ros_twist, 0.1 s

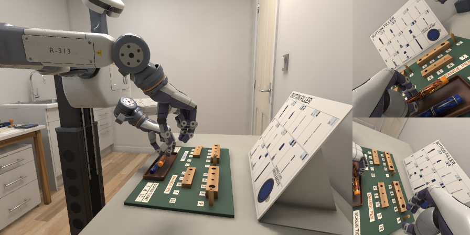R 460 -360 980, 0 1 -100, 71 70 1, 25, tips 15 27 125, 23 66 125, 6 66 125, -10 40 66, -22 39 59. L 370 -152 858, 27 -1 -96, -96 -6 -26, 9, tips 15 -34 124, 23 -58 125, 6 -58 125, -10 -42 56, -22 -42 51. Base. Camera 570 -825 1121, -22 96 -18, 97 22 -3

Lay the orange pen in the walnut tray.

right_twist: {linear: {x: 0.000, y: 0.000, z: 0.000}, angular: {x: 0.00, y: 0.00, z: 0.00}}
right_gripper: {position: 0.025}
right_thumb: {thumb_x: 0.000, thumb_y: 0.000, thumb_z: 0.000}
right_index: {index_x: 0.000, index_y: 0.000, index_z: 0.000}
right_middle: {middle_x: 0.000, middle_y: 0.000, middle_z: 0.000}
right_ring: {ring_x: 0.000, ring_y: 0.000, ring_z: 0.000}
right_little: {little_x: 0.000, little_y: 0.000, little_z: 0.000}
left_twist: {linear: {x: 0.011, y: 0.004, z: -0.041}, angular: {x: 0.00, y: 0.00, z: -0.09}}
left_gripper: {position: 0.000}
left_thumb: {thumb_x: 0.000, thumb_y: 0.000, thumb_z: 0.000}
left_index: {index_x: 0.000, index_y: 0.000, index_z: 0.000}
left_middle: {middle_x: 0.000, middle_y: 0.000, middle_z: 0.000}
left_ring: {ring_x: 0.000, ring_y: 0.000, ring_z: 0.000}
left_little: {little_x: 0.000, little_y: 0.000, little_z: 0.000}
cmd_vel: {linear: {x: 0.000, y: 0.000}, angular: {z: 0.00}}
